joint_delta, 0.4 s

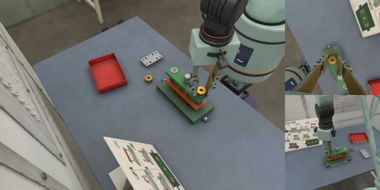R joints -11 29 141 2 11 133, 501 95 155, 0 0 -100, 83 -55 0, 37. Torso joints 220. Base. Camera 929 376 790, -31 -50 -81, -81 59 -6

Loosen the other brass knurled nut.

R501499501506502102487 B500500500
